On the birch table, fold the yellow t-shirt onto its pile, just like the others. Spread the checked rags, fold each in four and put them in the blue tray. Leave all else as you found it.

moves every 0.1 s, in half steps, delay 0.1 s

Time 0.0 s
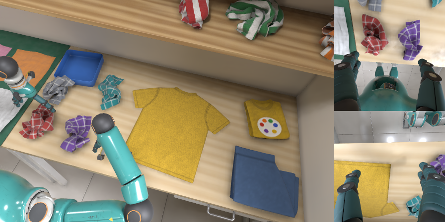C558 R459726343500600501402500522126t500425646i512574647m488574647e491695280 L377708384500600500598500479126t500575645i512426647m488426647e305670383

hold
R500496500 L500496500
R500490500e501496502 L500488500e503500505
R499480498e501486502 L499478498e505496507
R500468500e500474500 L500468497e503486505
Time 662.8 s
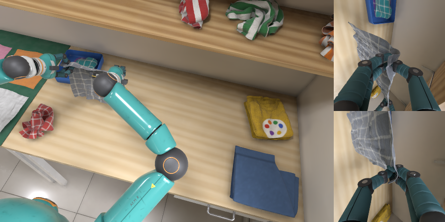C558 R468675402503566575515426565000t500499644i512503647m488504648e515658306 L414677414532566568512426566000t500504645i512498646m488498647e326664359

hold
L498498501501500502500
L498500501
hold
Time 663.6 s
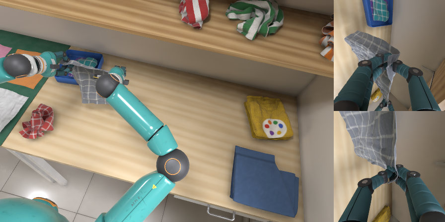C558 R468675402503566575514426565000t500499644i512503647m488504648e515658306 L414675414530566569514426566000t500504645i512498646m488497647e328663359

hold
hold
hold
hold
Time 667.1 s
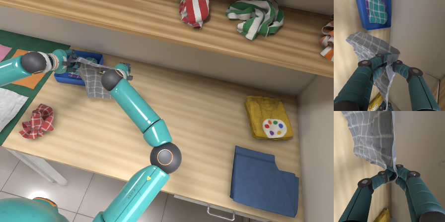C558 R471685415506566575514425565000t500499644i512503647m488504648e510663313 L417686428526566570514426565000t500504645i512498646m488497647e334668362

R502526512 L502524512
R502528508 L502526508
R503530501497500499500 L501528502
R499530496 L501532496
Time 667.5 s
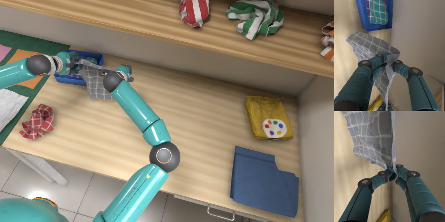C558 R472691417507567574515426565000t500499644i512503647m488504648e510665314 L418690429525566571514425565000t500504645i512498646m488497647e335670363

R496530489 L497532490e487508500
R497532484 L495532485499500503500e489506499
R497534478 L496532480e485508499
R496532476 L495534477498500501500
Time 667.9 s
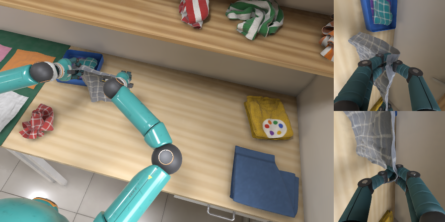C558 R471698414508567574514426566000t500499644i512503647m488504648e512668313 L417698426524567570515426565000t500504645i512498646m488497647e332673363

R495538472498500501500 L493540473
R493536473e513506489 L493536473
R493536471498500501500e511504490 L493536473498500501500
R495536470498500501500 L495536470
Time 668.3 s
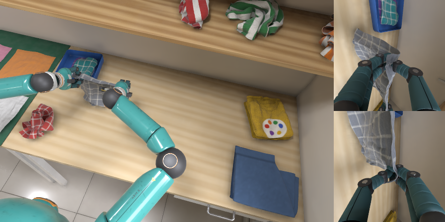C558 R470706408507567573515426566000t500499644i512503647m488504648e515670311 L416706421524567570515426566000t500504645i512498646m488497647e329676363

R495540466 L493540466498500501500
R493536465498498501500t500526482 L491538465498500501500
R492538461 L490538461
R491538459498500501500 L491538459498500501500
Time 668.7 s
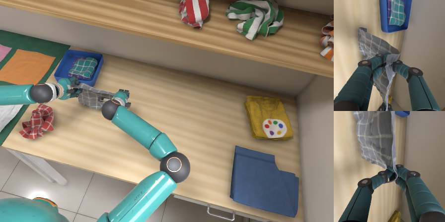C558 R468715401507568573515427567000t500499644i512503647m488504648e519673308 L414715413524568569515427567000t500504645i512498646m488497647e325679363

R492538456 L491538459
R492538456498500501500 L490538457498500501500
R490536455496500501500e513508487 L490538457498500501500
R490536455e511504488 L490538457
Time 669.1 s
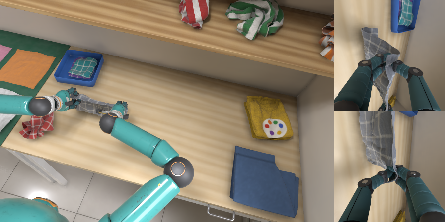C558 R466723391507569572515428568000t500499644i512503647m488504648e521676306 L412723403524569568515428567000t500504645i512498646m488498647e323683362

R492536456 L490538457498500501500
R493536458 L490536457
R491536459498500501500 L491536459496500501500
R492532461 L492534463
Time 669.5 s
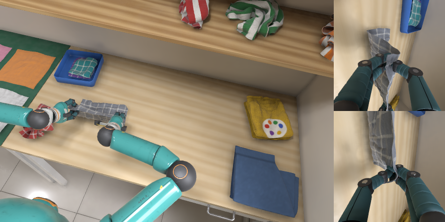C558 R464731382507570571516429568000t500499644i512503647m488504648e523679304 L410731394524570567515429568000t500504645i512498646m488498647e321686362

R492532463498500501500 L493536465
R493534465496500501500 L491534465498500501500
R493532466 L491534467
R493530466 L494532468498500501500
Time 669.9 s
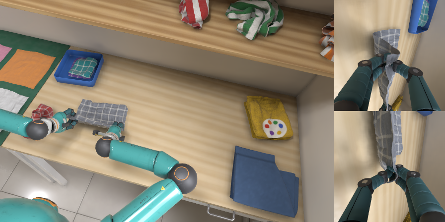C558 R462738374506571570516430570000t500499644i512503647m488504648e524683303 L408738387524571567515429569000t500504645i512498646m488498647e321690362

R493530466498500501500e500508500 L494534468
R494530468 L492532469498500501500
R493526471498498501500 L493528471
R495526470 L493526473498500501500
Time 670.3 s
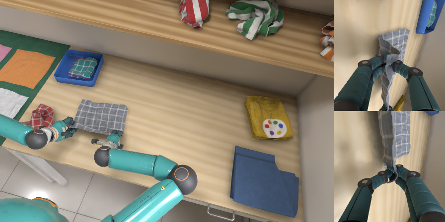C558 R461744368506572569516431570000t500499644i512503647m488504648e525685302 L406745380524571566516430570000t500504645i512498646m488498647e321695362

R495524472498500501500 L494526475
R494522475 L494524475498500501500
R495518477498500501500 L495518477498500501500
R495516478 L495516478498500501500
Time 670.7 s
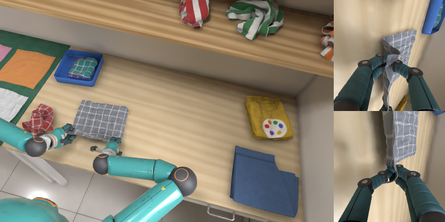C558 R459749362506573569516431571000t500499644i512503647m488504648e525689302 L405750374524572565516431571000t500504645i512498646m488498647e322699362

R496514480498500501500 L496516480
R496512482 L496514480498500501500
R496512482498500501500 L496512482
R496512482 L495510485498500501500
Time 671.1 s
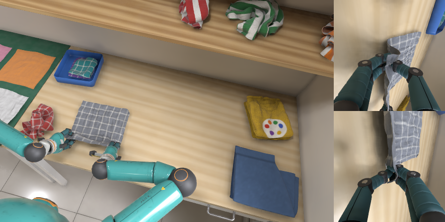C558 R458752358506573568516432572000t500499644i512503647m488504648e525691302 L404753370524573564516432571000t500504645i512498646m488498647e322701362

R498508486 L496508487
R498506488 L496508489
R498506488498500501500 L496508489498500501500
R499506490 L497506490
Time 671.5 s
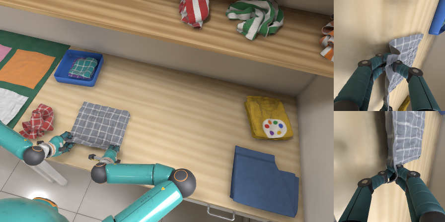C558 R458754355506574567516433572000t500499644i512503647m488504648e525693302 L404755367523574563516433572000t500504645i512498646m488498647e322703361

hold
hold
R500500500 L500500500
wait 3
B498500500
B490500500
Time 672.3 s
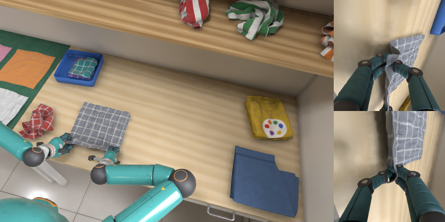C558 R458754354506574567517433572000t500499644i512503647m488504648e525693302 L404755367523574563516433572000t500504645i512498646m488498647e322703361

B480500500
B476500500
B484500500
hold
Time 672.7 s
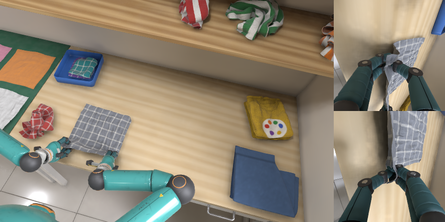C558 R455754346506574567516433572000t500499644i512503647m488504648e523693294 L401755359523574564516433572000t500504645i512498646m488498647e320703353

hold
hold
hold
hold
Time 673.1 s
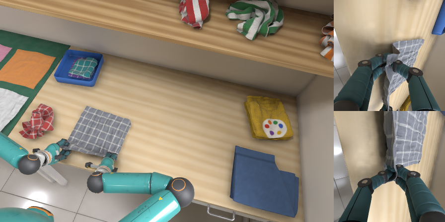C558 R456754347506574567517433573000t500499644i512503647m488504648e523693295 L402756359523574563516433572000t500504645i512498646m488498647e321703354

hold
hold
R500500500 L500500500
hold
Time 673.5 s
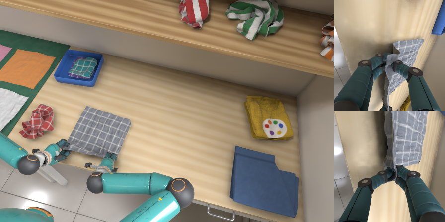C558 R456754347506574567517433573000t500499644i512503647m488504648e523693295 L402755359523574563516433572000t500504645i512498646m488498647e321703354

Rt500524484i500478487m500477487 Lt500475483i500520488m500521487
Rt500512492i500488492m500488492 Lt500486491i500509494m500511493
Rt500497499i500501497m500500497 L500500500498500501500t500501498i500496499m500497498
R499500498498500501500t500484501i500512499m500511499 L499500498t500512501i500487501m500487500
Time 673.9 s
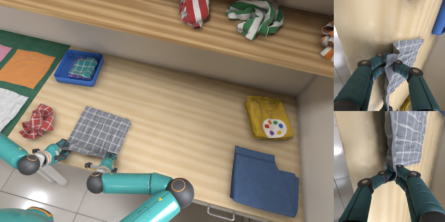C558 R456754347506574567517433572000t500499643i512504646m488504647e523693295 L402755359523574563516433573000t500504644i512497645m488497646e321703354

R499500496496500499500t500488503i500506500m500506500 L499500498496500501500t500510502i500490502m500490501
R501498496t500481503i500512500m500514500 L499500496t500514502i500486502m500487501
R500498494496498501500t500491501i500507500m500508500 L498498494496500501500t500507500i500493500m500493500
R501500491494500502500t500493500i500507500m500507500 L495498491494500502500t500505500i500494500m500494500
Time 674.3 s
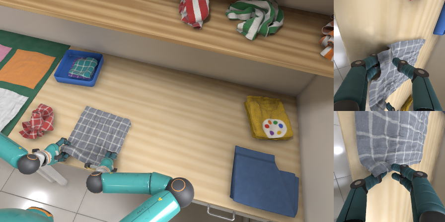C558 R456754346505576565516435574018t500481646i512516646m488516646e523692294 L401755358523576561517435574019t500519646i512483647m488483647e321703354

R503500489492500501500i500505501m500504501 L493498490492500501500t500503500i500497500
R504500486490500501500 L490500489490500501500m500498500
R506498486490500503500t500498500i500503500m500503500 L488500489490500501500t500503500i500497500m500498500
R508498485490500503500 L486498490490500503500m500498500
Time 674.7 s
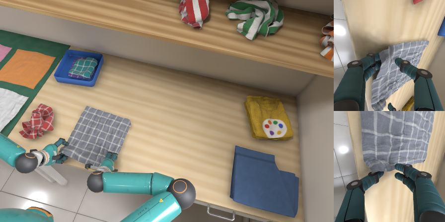C558 R456754343504580560517441578025t500479646i512520647m488520647e524690293 L399755356522580556517440578025t500522646i512480647m488480647e318701353

R511498488492500502500t500498500i500502500m500503500 L483498493490500503500t500502500i500497500m500497500
R514498491492500502500m500502500 L482498497492500502500m500498500
R514498491t500499500e518532471 L483500499494500502500i500499500
R517498493496500501500t500498500i500502500m500501500e524574457 L481498500496500501500t500501500i500499500m500499500
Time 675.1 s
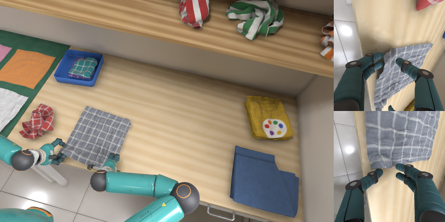C558 R459754340503583556518445581029t500477646i512522647m488523647e527691288 L395755355520583551518445582029t500523646i512477647m488478647e314699352

R526498490494500500500e523558453 L475496500494500500500
R530494490492500501500i500502500m500502500e517512461 L472492503492500501500t500502500i500498500m500498500
R525490492490500501500t500499500e514486472 L474492504490500503500i500499500
R520486498490500501500t500499500i500501500 L481486506490500503500t500502500i500499500
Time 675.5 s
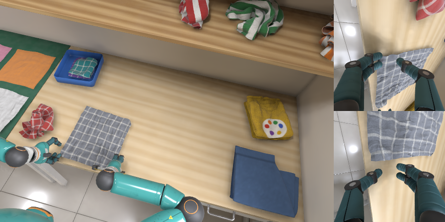C558 R464753338503586551519449584032t500475646i512524647m488524647e531698281 L390754355520586547519449584031t500525646i512476647m488476647e309696350

R518476503490500503500i500501500 L487476511490500501500i500499500
R517472507490500503500t500499500i500501500m500501500 L487470513488500502500m500499500
R514466510488500502500i500501500 L490466514489500504500i500499500
R513466513488500502500t500499500i500501500m500501500 L493466517489500504500t500501500i500499500m500499500
